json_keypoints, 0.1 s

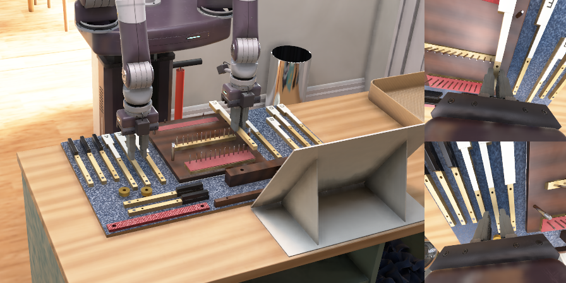R 458 -212 926, 0 0 -100, 0 100 0, 22. L 443 84 945, -1 0 -100, 0 100 0, 11. Base. Camera 1899 -732 1919, -76 39 -53, 42 91 6
{"right": {"points": [458.6, -212.0, 1045.9, 458.4, -232.7, 925.9, 458.5, -191.2, 926.0]}, "left": {"points": [443.7, 84.0, 1064.5, 443.0, 99.4, 944.5, 443.1, 68.3, 944.5]}, "base": [0.0, 0.0, 0.000]}

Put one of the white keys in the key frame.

{"right": {"points": [458.6, -212.1, 1045.9, 458.4, -232.8, 925.8, 458.5, -191.3, 925.9]}, "left": {"points": [443.6, 83.5, 1058.7, 442.9, 93.3, 938.7, 443.0, 73.3, 938.7]}, "base": [-0.1, 0.0, 0.000]}
